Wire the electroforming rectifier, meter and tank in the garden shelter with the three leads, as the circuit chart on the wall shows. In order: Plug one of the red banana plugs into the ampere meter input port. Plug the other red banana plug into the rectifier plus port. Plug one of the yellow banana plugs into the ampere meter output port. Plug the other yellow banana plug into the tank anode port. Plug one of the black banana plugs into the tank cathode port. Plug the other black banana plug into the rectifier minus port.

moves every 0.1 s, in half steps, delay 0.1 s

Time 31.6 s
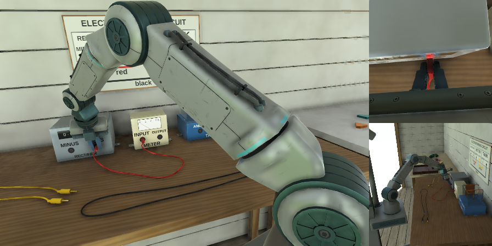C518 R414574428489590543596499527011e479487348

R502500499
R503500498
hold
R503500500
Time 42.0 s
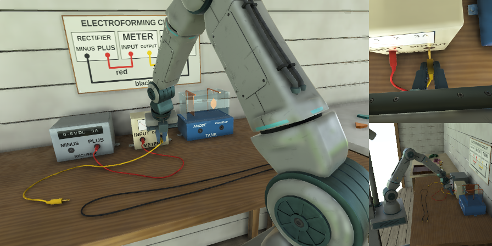C518 R473574440488589543596500526011e512468353

R495500519
R494500525
R492500526
R492500526
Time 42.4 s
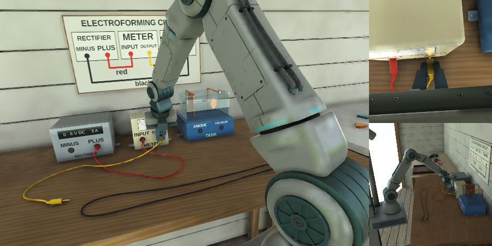C518 R472574443488590543596500526011e511469355

R492502526
R496500518
hold
hold
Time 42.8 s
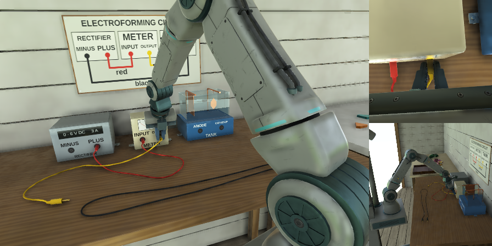C518 R471574444489590542596500526011e511470357

R499500508
R502500499
R502500496
hold
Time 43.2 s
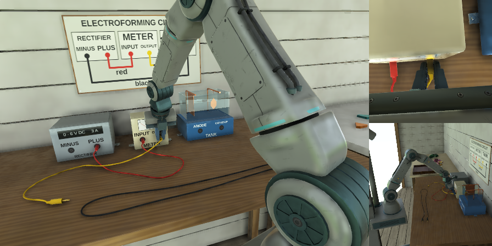C518 R471574444488590542596500527011e511470356

R500500497
hold
hold
R502500499500502500519
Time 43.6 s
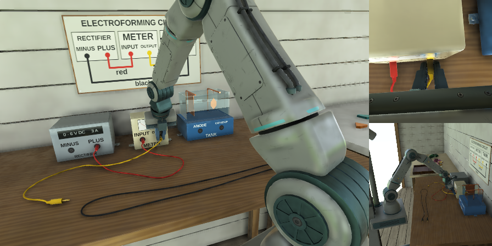C518 R471574444488589543596500527011e511470355

hold
hold
hold
hold
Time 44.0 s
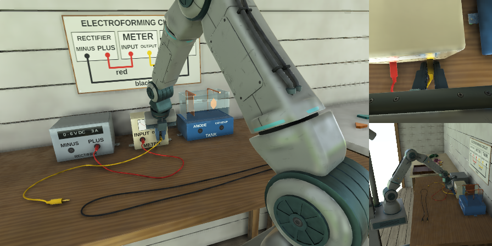C518 R471574444488589543597500526013e511470355

hold
R500488490
R499466473
R489452453500510500500
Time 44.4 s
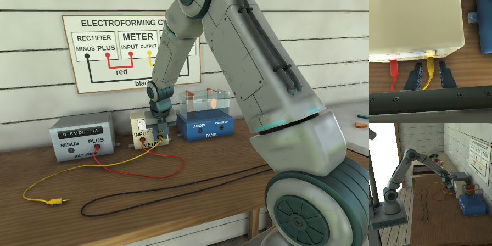C518 R472573443488589543597500526030e511469355

R474456437500528500500
R453472427499544498500
R443484423499552498500
R438492424500556500500
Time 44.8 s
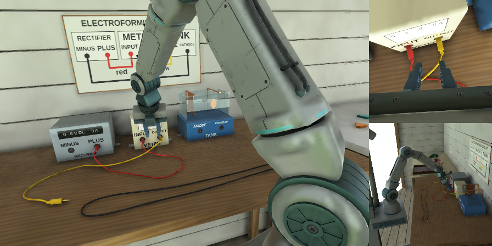C518 R467566432495589544600500510030e507465342

R437498425502556499500
R435500424502556499500
R435502424499554498500
R437500422500554500500
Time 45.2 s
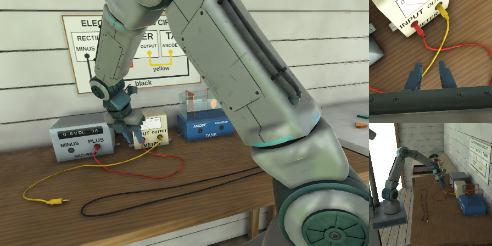C518 R454565416513589543596500472030e494468331

R437500422500554500500
R435502419500554500500
R434504422499554498500
R434506422499554498500
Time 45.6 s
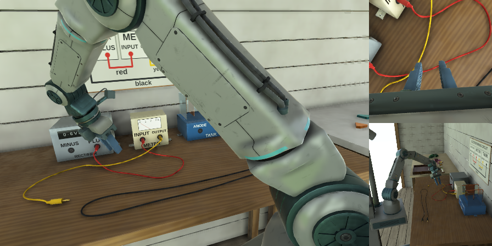C518 R439565399529589534576500435030e482475324

R435508419500554500500
R436510421500554500500
R434510422500554500500
R438510427499552498500
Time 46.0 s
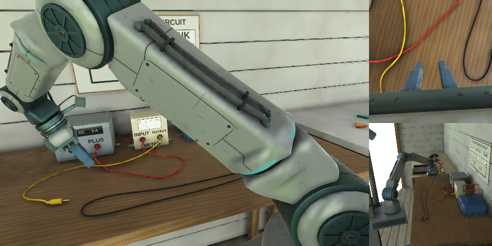C518 R426566383540589521546500411030e471485321

R443510430499546498500
R450508440500540500500
R455508449500532500500
R462506458500520500500
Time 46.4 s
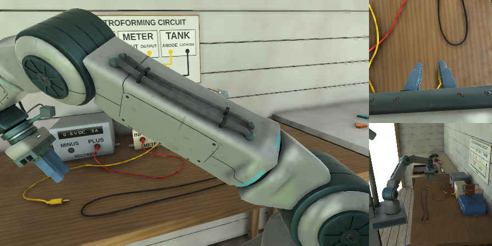C518 R414568369545589508516500401030e463496320

R469506466
R479502476498502501500
hold
R499500498
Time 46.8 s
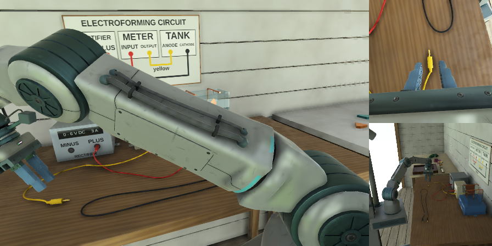C518 R409569363545589505510500401030e459502320

hold
hold
R504518502
R506536505
R508546504
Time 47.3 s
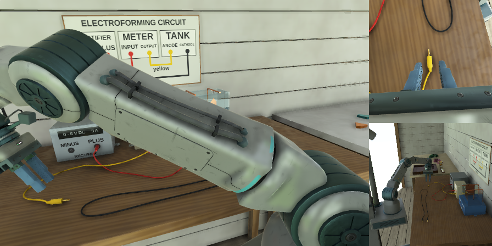C518 R409570363545589504510500401030e459502320

R508542504
R507534502
R505528504
R504520502
